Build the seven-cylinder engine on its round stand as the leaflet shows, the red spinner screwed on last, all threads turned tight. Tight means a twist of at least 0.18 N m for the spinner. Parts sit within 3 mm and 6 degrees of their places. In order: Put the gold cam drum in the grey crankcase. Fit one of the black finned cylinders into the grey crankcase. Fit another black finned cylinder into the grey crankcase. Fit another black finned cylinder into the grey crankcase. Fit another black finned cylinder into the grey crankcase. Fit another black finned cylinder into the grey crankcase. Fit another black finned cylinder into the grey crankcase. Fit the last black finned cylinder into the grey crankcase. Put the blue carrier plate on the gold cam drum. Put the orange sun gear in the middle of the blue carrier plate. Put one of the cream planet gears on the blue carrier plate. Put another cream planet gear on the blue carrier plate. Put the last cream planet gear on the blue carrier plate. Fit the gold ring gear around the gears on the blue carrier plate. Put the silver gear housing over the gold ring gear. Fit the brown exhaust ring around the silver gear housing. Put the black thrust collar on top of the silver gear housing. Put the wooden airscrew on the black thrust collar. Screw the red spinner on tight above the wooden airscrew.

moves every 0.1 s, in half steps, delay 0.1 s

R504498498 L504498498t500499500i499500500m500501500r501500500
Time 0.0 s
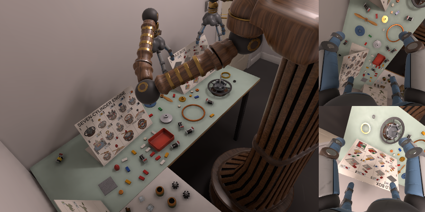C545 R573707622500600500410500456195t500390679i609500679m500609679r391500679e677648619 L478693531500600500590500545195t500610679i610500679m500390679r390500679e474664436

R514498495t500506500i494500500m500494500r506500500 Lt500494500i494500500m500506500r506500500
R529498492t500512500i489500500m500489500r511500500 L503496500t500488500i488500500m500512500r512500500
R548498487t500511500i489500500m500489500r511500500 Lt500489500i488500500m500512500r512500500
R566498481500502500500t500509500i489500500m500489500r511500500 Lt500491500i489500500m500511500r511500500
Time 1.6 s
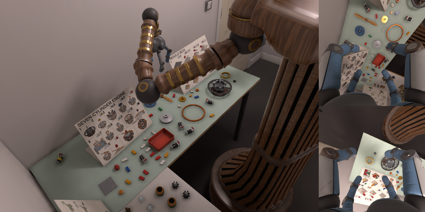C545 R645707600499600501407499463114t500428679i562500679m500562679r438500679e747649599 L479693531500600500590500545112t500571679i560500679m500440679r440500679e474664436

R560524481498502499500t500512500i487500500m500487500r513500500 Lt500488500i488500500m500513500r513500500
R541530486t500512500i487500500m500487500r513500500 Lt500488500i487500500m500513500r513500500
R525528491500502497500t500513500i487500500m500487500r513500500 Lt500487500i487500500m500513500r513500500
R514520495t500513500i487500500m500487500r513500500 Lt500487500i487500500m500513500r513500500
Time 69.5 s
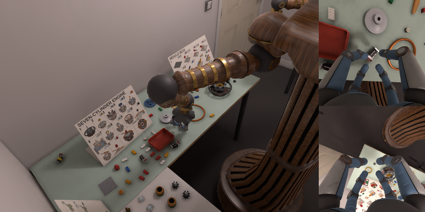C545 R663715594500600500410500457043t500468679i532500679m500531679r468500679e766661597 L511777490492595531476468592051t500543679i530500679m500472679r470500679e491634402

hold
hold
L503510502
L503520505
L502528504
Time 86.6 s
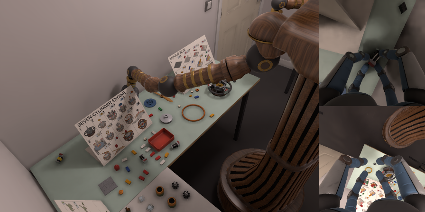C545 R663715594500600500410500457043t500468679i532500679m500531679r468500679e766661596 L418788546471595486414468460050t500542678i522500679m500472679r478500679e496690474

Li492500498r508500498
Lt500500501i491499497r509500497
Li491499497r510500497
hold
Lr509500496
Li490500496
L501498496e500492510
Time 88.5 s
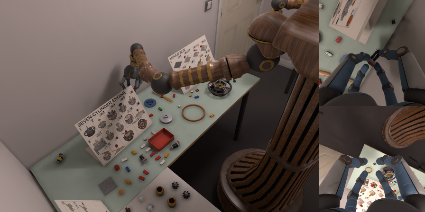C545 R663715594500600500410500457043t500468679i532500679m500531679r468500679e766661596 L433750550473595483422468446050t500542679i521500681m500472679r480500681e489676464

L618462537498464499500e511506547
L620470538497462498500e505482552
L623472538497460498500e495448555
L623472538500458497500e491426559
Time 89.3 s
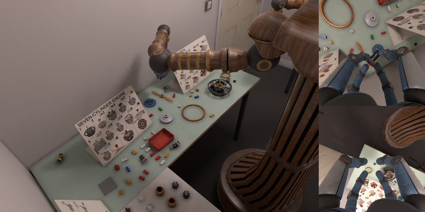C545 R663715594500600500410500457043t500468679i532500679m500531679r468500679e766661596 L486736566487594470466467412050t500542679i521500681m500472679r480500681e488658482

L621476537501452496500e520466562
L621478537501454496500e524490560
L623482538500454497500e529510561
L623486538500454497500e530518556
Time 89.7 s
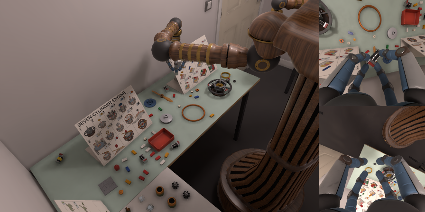C545 R663715594500600500410500457043t500468679i532500679m500531679r468500679e766661596 L513732574498594467498467406050t500542679i521500681m500472679r480500681e492650494

L622496535500456497500e530524552
L624504536500458497500e533528552
L622514535500458497500e536532551
L618524534500460497500e537538547
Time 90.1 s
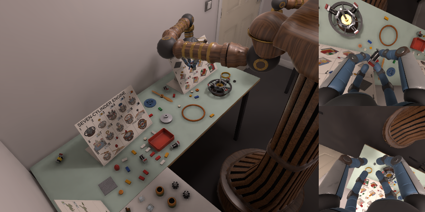C545 R663716594500600500410500457043t500468679i532500679m500531679r468500679e766661596 L540731583509594468529467410050t500542679i521500681m500472679r480500681e498653505

L614542533502462497500e538542545
L605560529501466498500e539548538
L585576524501470498500e539558531
L566586519501472498500e536572516
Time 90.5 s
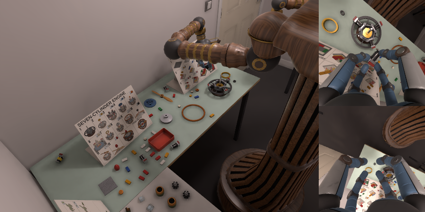C545 R663715595500600500410500457043t500468679i532500679m500531679r468500679e766661596 L564742590518594471552466421050t500542679i521500681m500472679r480500681e506662515

L544588509502478497500
L525582504502482497500
L512570501503486500500
L507556498502492501500
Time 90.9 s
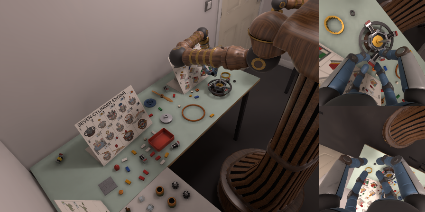C545 R663715594500600500410500457043t500468679i532500679m500531679r468500679e766661596 L572760593523594474563465431050t500542679i521500681m500472679r480500681e512675517

L504538498503496500500
L501524498
L497512498
L500506497
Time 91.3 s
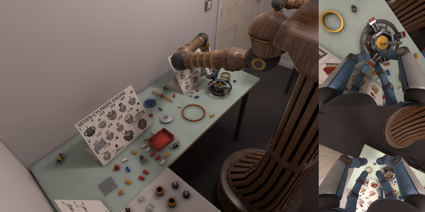C545 R663716594500600500410500457043t500468679i532500679m500531679r468500679e766661596 L573768593524594476565466432050t500542679i521500681m500472679r480500681e514681516

L500502497
hold
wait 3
L498500496
hold
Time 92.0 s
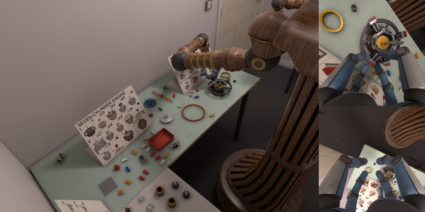C545 R663716594500600500410500457043t500468679i532500679m500531679r468500679e766661596 L573769593524594476565466432050t500542679i521500681m500472679r480500681e514682516

hold
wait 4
L498498496500498500500
hold
L500502497
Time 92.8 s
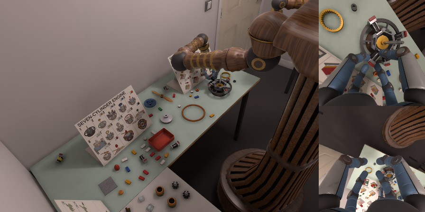C545 R663716594500600500410500457043t500468679i532500679m500531679r468500679e766661596 L573769593524594476566466433050t500542679i521500681m500472679r480500681e514682516

L500506497e505498509
L500508497
L500508497
L501506496
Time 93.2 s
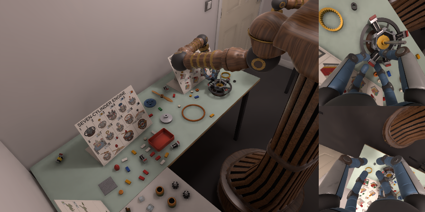C545 R663716595500600500410500457043t500468679i532500679m500531679r468500679e766661596 L573771593524594476566466433050t500542679i521500681m500472679r480500681e514682516

L501504496
hold
L500500497
hold
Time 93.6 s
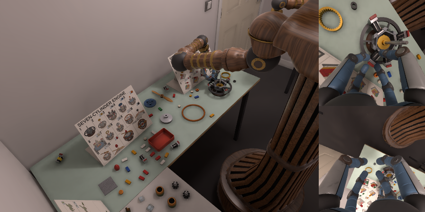C545 R663716594500600500410500457043t500468679i532500679m500531679r468500679e766661596 L573772593524594476566466433050t500542679i521500681m500472679r480499681e515682516

Lt500500499
hold
L500504497500500503500
L500510497502500504500t500500501
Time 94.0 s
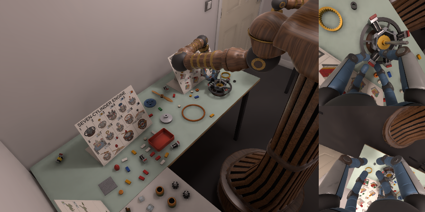C545 R663716594500600500410500457043t500468679i532500679m500531679r468500679e766661596 L573772593524594476566466433050t500542678i521500681m500472679r480500681e515682516

L501514496503500502500
L500516497
L500512497
L500508497498500499500
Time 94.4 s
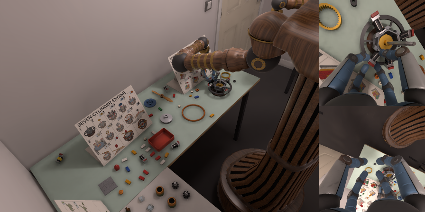C545 R663716594500600500410500457043t500468679i532500679m500531679r468500679e766661596 L573776593522595477566468432050t500542679i521500681m500472679r480500681e515684516

L498504496
hold
hold
L500502497i506500500r494500500
hold
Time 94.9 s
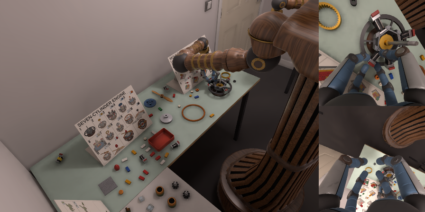C545 R663716594500600500410500457043t500468679i532500679m500531679r468500679e766661596 L573776593523595477566467433050t500542679i521500681m500472679r480500681e516684516

Lt500500499i506500500r494500500
Li505500501r493500501
Lt500500498i501500500r496500500
Lt500499498i499500500r498500500
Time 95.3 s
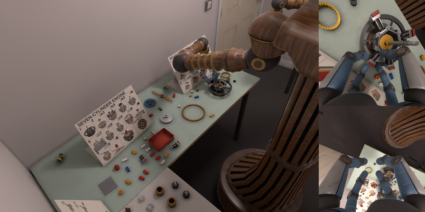C545 R663716594500600500410500457043t500468679i532500679m500531679r468500679e766661596 L573777593523594476566467433051t500542678i527500681m500472679r471500681e516685516

Lt500498499r501500500
Lt500498500
Lt500500501i501500499r500500499
Lt500501502
Lt500501503
L500498497t500501502i502500500
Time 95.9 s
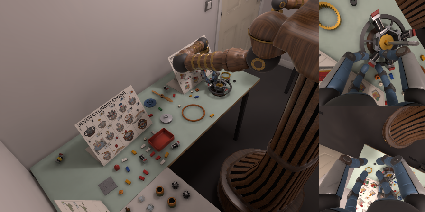C545 R663716594500600500410500457043t500468679i532500679m500531679r468500679e766661596 L573777592523594476566467433049t500541678i526500680m500472679r472500680e516685516

L500496497
L500482497t500503500i501500500
L500464497t500504499
L497446495500502500500t500501499e488470503
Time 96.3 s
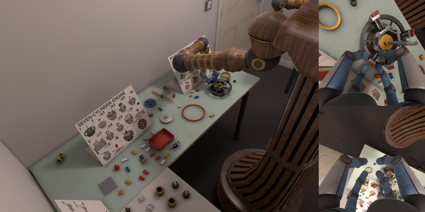C545 R663716595500600500410500457043t500468679i532500679m500531679r468500679e766661596 L573775592523594476566467433050t500542680i528500680m500472679r471500680e516684516

L493436487500508500500i501500499r499500499e481464498
L474440462501518498500e468468480
L453450433501526498500t500499500i502500499e455474457
L437468412500534500500e450478440
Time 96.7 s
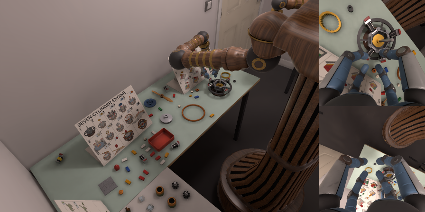C545 R663716595500600500410500457043t500468679i532500679m500531679r468500679e766661596 L570763589521595476561468428051t500543679i528500679m500472679r471500679e510677513

L428486400498542499500e451482433
L427498395497548498500e455484431
L429502396498552499500e457480431
L429504396498556499500e460476428
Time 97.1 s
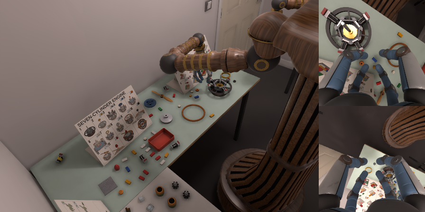C545 R663715594500600500410500457043t500468679i532500679m500531679r468500679e766661596 L555759568514595472537468413051t500543679i530500679m500472679r471500679e498673497

L427504395498560499500e463472428
L425504395498562499500e465468424
L427506395497564498500e470464428
L427506395497566498500e472460422
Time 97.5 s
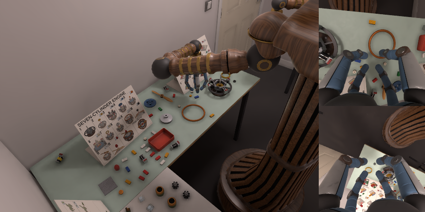C545 R663716594500600500410500457043t500468679i532500679m500531679r468500679e766661596 L539759546501595469495469405051t500543679i530500679m500472679r471500679e489666479

L427504395497568500500e475452419
L429504393497568500500e478448414
L430504394498568499500e484440411
L429502396498570499500
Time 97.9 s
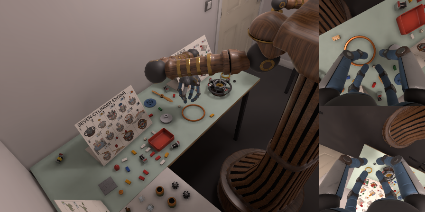C545 R663715594500600500410500457043t500468679i532500679m500531679r468500679e766661596 L523761523486595471448469420051t500543679i530500679m500472679r471500679e483656460

L427502395497570500500
L430504394497568500500
L430502394497568500500e512422397
L430502394497568500500e520416396
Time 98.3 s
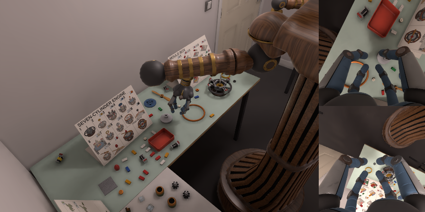C545 R663715594500600500410500457043t500468679i532500679m500531679r468500679e766661596 L506762501474595481415468458051t500543679i530500679m500472679r471500679e482641436

L429502396498568499500e531414399
L429502396498566499500
L430502394497562500500
L432502396499558502500
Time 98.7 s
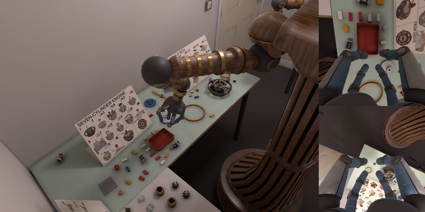C545 R663715594500600500410500457043t500468679i532500679m500531679r468500679e766661596 L490763479468595495405469507051t500543679i530500679m500472679r471500679e488622413

L432502398500556500500e553452410
L431502400500552500500e560476397
L431504400499548502500e554482415
L434506405500542503500e546490435
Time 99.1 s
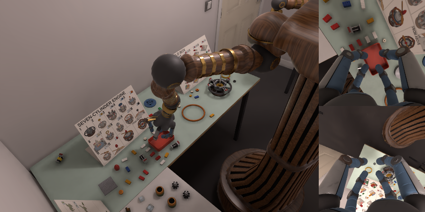C545 R663715594500600500410500457043t500468679i532500679m500531679r468500679e766661596 L474764457469595507417469547051t500543679i530500679m500472679r471500679e500611394

L440510415502538501500e540506442
L447518425502532501500e534522443
L454524436500526503500e525538451
L465534450499520502500e516546464
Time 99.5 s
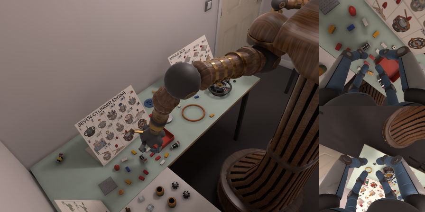C545 R663715594500600500410500457043t500468679i532500679m500531679r468500679e766661597 L461767438472594516435469569051t500543679i530500679m500472679r471500679e509611381

L480540467499516502500e509548476
L491534483499510502500e505546481
L499524494e503534487
L503514500e501524493
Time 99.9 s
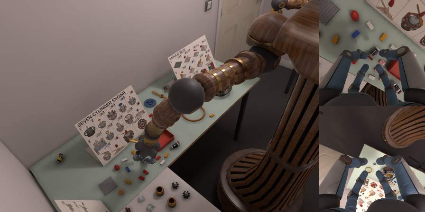C545 R663715594500600500410500457043t500468679i532500679m500531679r468500679e766661597 L455775430473594519444469577051t500543679i530500679m500472679r471500679e510620375

L503508500e501516496
hold
hold
hold
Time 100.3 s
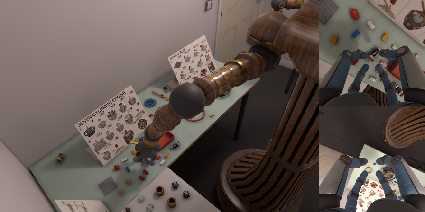C545 R663715594500600500410500457043t500468679i532500679m500531679r468500679e766661596 L455777430473594519444469577051t500543679i530500679m500472679r471500679e511623374

hold
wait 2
L506498502
hold
hold
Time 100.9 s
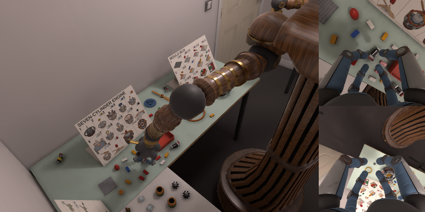C545 R663715594500600500410500457043t500468679i532500679m500531679r468500679e766661597 L456778431473594519444469577051t500543679i530500679m500472679r471500679e511623374

L502498501
L498506506500502500500
L496514512500504500500
L497524510500506500500
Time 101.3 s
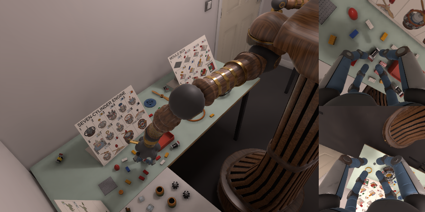C545 R663715594500600500410500457043t500468679i532500679m500531679r468500679e766661596 L455779432474594520446469578051t500543679i530500679m500472679r471500679e509625375

L499530504
L502530501500502503500
L504526501e508540486
L504516498e505526491
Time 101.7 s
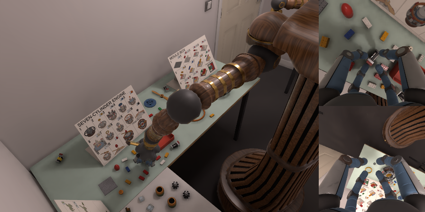C545 R663715594500600500410500457043t500468679i532500679m500531679r468500679e766661597 L455786433473594520448468579051t500543679i530500679m500472679r471500679e509632375

L501508498500500500500e501514498
L500504500
L504504501
hold
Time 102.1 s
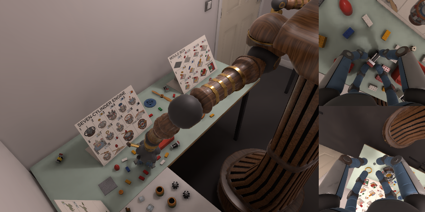C545 R663715594500600500410500457043t500468679i532500679m500531679r468500679e766662597 L454788433473594520447468579050t500543679i530500679m500473679r471500679e509634375

hold
hold
Li494500500r506500500
hold
Li494500500r506500500
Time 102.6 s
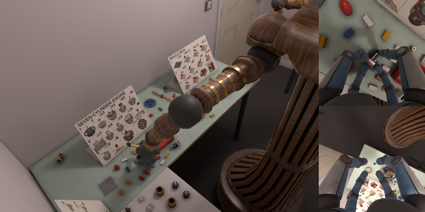C545 R663715594500600500410500457043t500468679i532500679m500531679r468500679e766661597 L455788433473594520447468579050t500543679i528500679m500473679r473500679e509634374

Li494500500r506500500
Li494500500r506500500
Li493500499r507500499
Li492500498r508500498
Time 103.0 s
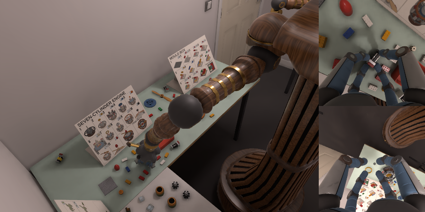C545 R663715594500600500410500457043t500468679i532500679m500531679r468500679e766661597 L455788433473594520447468579050t500543679i522500680m500473679r479500680e509634374

Li491500497r509500497
Lr510500496
Li491500496
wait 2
L503488500
L503476500
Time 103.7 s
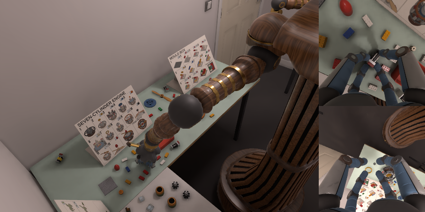C545 R663715594500600500410500457043t500468679i532500679m500531679r468500679e766661597 L455788433474594520447468579050t500543679i521500681m500473679r480500680e509634374

L502464501
L505456504500502500500
L519448518500506500500
L537446534500508500500
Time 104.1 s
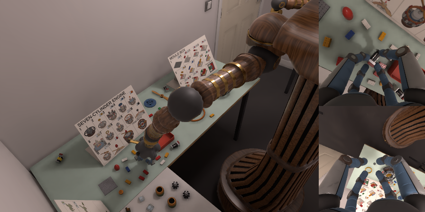C545 R663715594500600500410500457043t500468679i532500679m500531679r468500679e766661597 L455780434474594520449468580050t500543679i521500681m500473679r480500680e509627375

L558454556500512500500e514480488
L573464575500516500500e512500484
L581474581500518500500e500504497
L585482587501520498500e481502521
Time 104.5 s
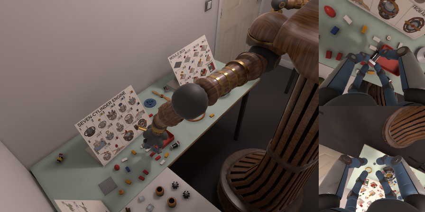C545 R663715594500600500410500457043t500468679i532500679m500531679r468500679e766661597 L469770448475594523457468585050t500543679i521500681m500473679r480500680e512622373

L586488591503522500500e476508524
L585488589502524501500e475518526
L586488588500526500500e471524531
L586488585501526498500e468524534
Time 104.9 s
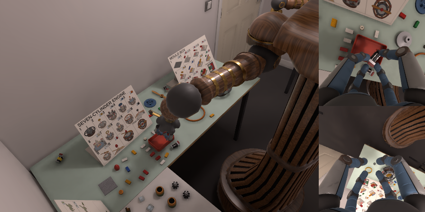C545 R663715594500600500410500457043t500468679i532500679m500531679r468500679e766661597 L487768467479594527472468591050t500543679i521500681m500473679r480500680e508625377

L586488588501528498500e463528544
L586488588501528498500e458528553
L586488588501528498500e456532562
L585488587501530498500
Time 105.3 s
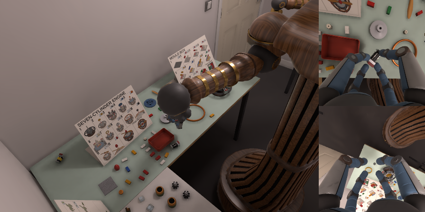C545 R663715594500600500410500457043t500468679i532500679m500531679r468500679e766661597 L506765487486594531492468594050t500543679i521500681m500473679r480500680e501631386

L585488587501530498500e453530583
L585488587502528501500e457546583
L587488586502528501500e461550589
L585488587501528498500e462538607
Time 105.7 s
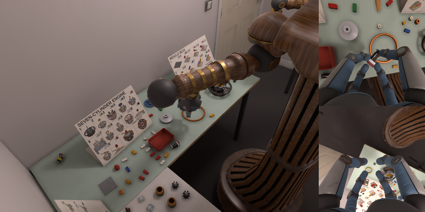C545 R663715594500600500410500457043t500468679i532500679m500531679r468500679e766661597 L525763507493594534513467594050t500543679i521500681m500473679r480500680e491639403

L585488587501528498500e465530620
L586488588501528498500e472528630
L585488587500526500500e478526635
L585488587502524501500e488528638
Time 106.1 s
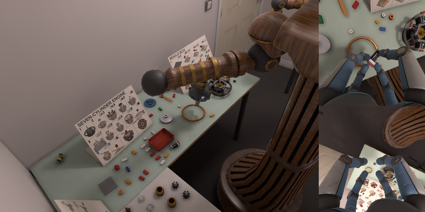C545 R663715594500600500410500457043t500468679i532500679m500531679r468500679e766661597 L544761526501594534532467589050t500543679i521500681m500473679r480500680e483646428

L585488587503524500500e498524636
L585488587501522498500e506520635
L579494580501518498500e514520625
L573502572501516498500
